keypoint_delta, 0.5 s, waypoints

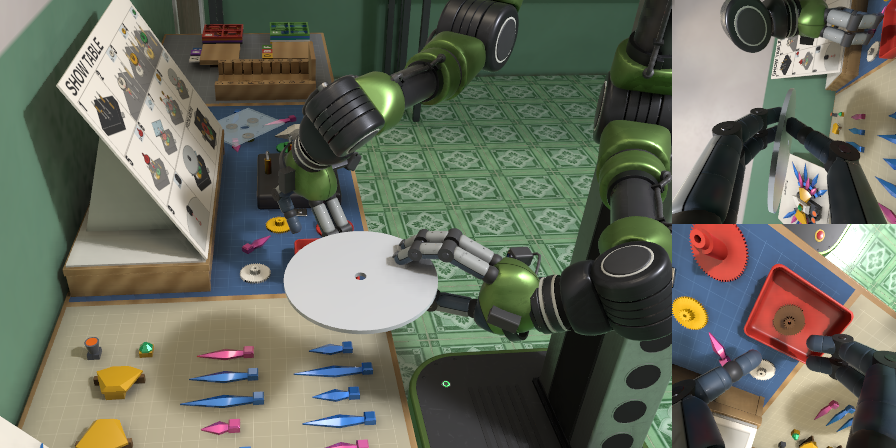R -28 570 806, 0 100 0, 65 0 -76, 43, tips 0 -31 130, 12 30 131, -12 29 131. L 89 447 603, -91 -17 37, -16 98 7, 0, tips 0 9 144, 12 -7 146, -12 -6 146. Base. Camera 625, 1 56 83, 100 -2 0

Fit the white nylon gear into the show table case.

R422526487494500502507500501t500499500i500501500m500500500 L499500500500501499500501499t500475486i500527483m500523487 B500500500
